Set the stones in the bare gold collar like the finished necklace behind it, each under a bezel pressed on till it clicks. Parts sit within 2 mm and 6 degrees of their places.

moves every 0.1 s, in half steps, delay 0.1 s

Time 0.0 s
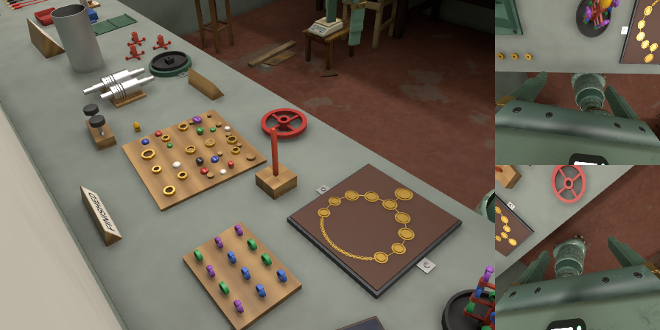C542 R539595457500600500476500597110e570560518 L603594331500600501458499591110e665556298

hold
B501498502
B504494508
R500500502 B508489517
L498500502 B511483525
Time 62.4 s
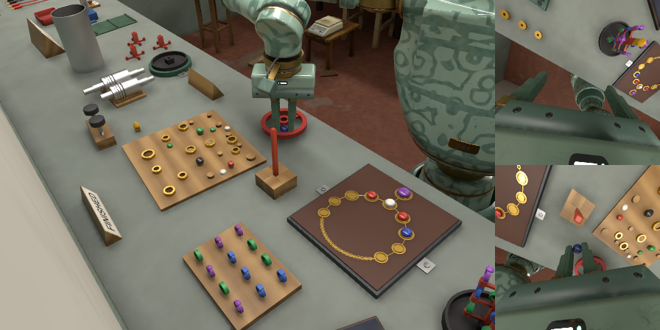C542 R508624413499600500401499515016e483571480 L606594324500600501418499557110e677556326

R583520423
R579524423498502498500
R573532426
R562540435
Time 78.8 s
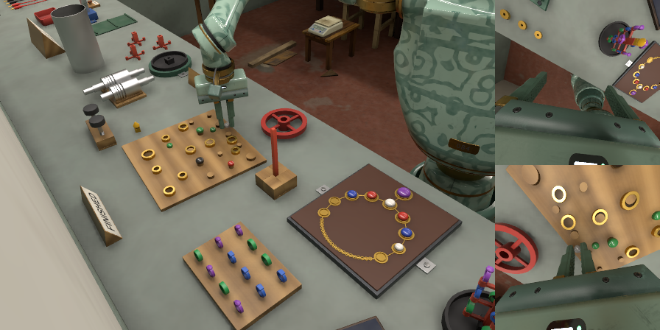C542 R473642448500600500402500481013e497576516 L606594324500600501418499557110e677556326

R555442462500504500500
R568452449500504500500
R575462442500506498500
R578472436500506498500
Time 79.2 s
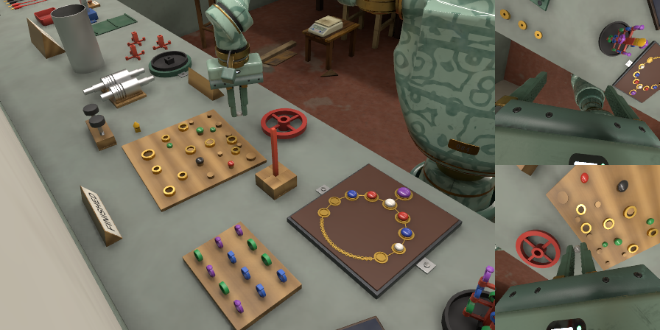C542 R484631441499600500401499484013e495575512 L606594324500600501418499557110e677556326

R578480434500506498500
R574488430500506498500e461484417
R571492424e464482407
R568494419498506500500
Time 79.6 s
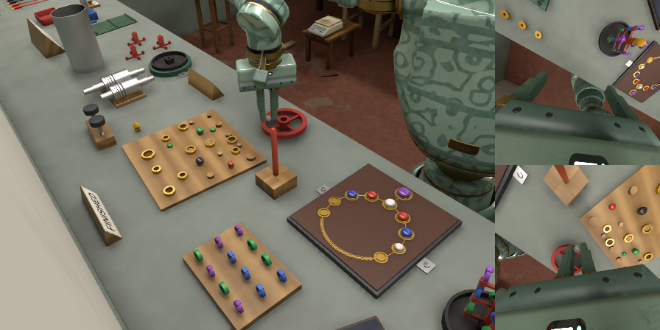C542 R500626427500600500401500489013e488574498 L606594324500600501418499557110e677556326

R564498417
R558500414498506498500
R554500412498506498500
R551506409498506500500
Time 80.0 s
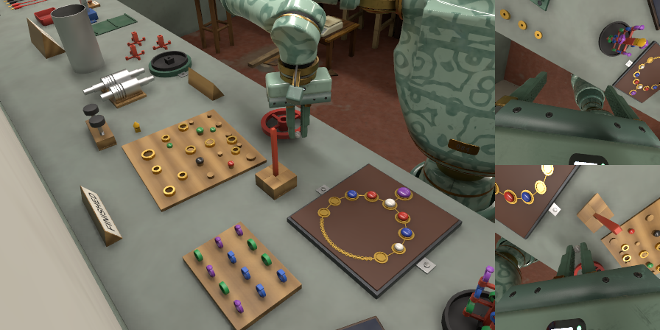C542 R513625409500600500400500493013e482571475 L606594324500600501418499557110e677556326

R547516409498506500500
R540530416498506500500
R532544429498506500500
R522548450498506500500
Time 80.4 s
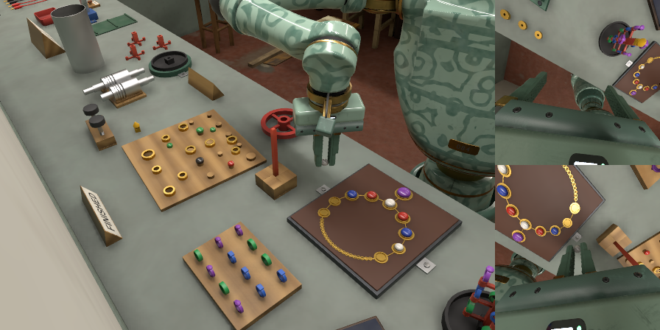C542 R523629391500600501400500497013e484570451 L606594324500600501418499557110e677556326

R509544473
R501534492498502500500
R500522500
R500510500
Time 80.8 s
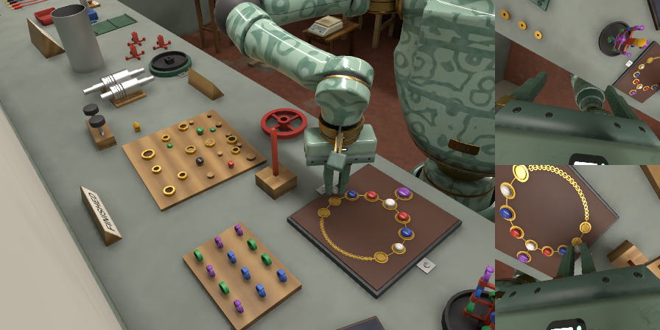C542 R526638384500600500400500500013e486576444 L606594324500600501418499557110e677556326

R500504500
hold
hold
hold
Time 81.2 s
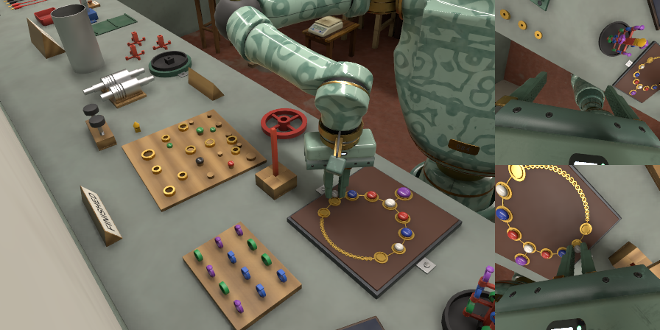C542 R526640384500600500400500500013e486577444 L606594324500600501418499557110e677556326

R502506500
R504514500
R504516502
R502512502
R500508500
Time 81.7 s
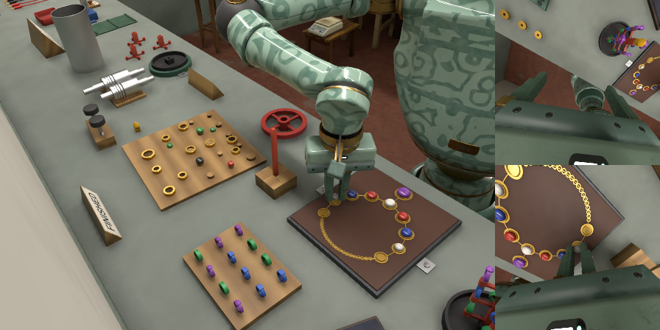C542 R527642384500600500400500500013e486578443 L606594324500600501418499557110e677556326

R500506500
hold
hold
hold
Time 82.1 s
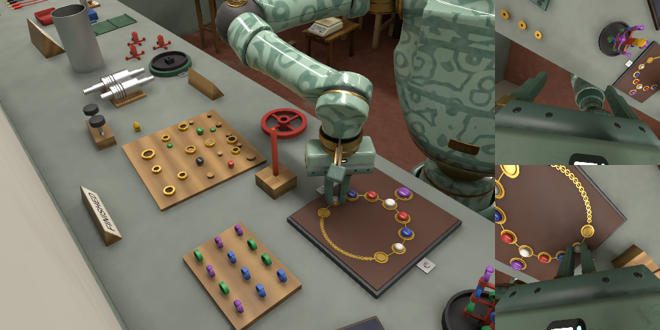C542 R527643384500600500400500500013e486579443 L606594324500600501418499557110e677556326

R500500502500500500510
R500500502500500500508
hold
R502498500
R502492500
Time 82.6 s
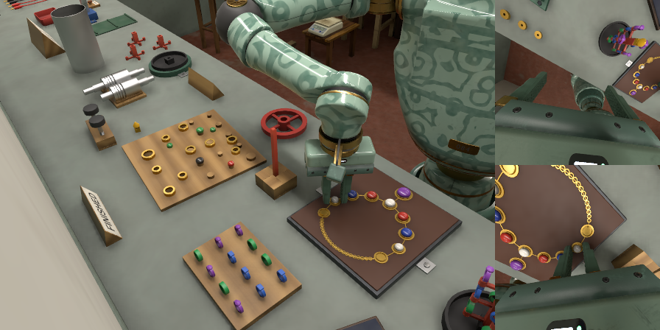C542 R527644384500600500400500500021e486579443 L606594324500600501418499557110e677556326

R500482500
R500464504500502500500
R499446510500506500500
R493432527500510500500
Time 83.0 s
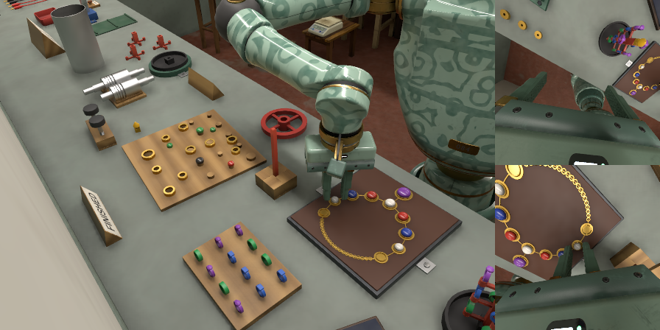C542 R527638384500600500400500501021e486574444 L606594324500600501418499557110e677556326

R484424551500514500500
R478430572500516500500
R472446587502516500500
R467466597502516498500
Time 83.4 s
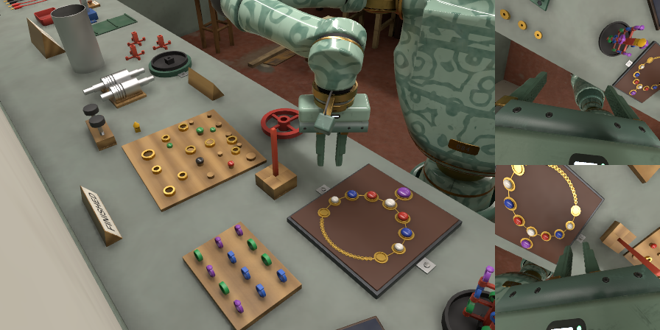C542 R523624396500600499401500511021e483565460 L606594324500600501418499557110e677556326

R460484600502516498500
R452496601502516500500
R444500598502516500500
R435500591502516500500
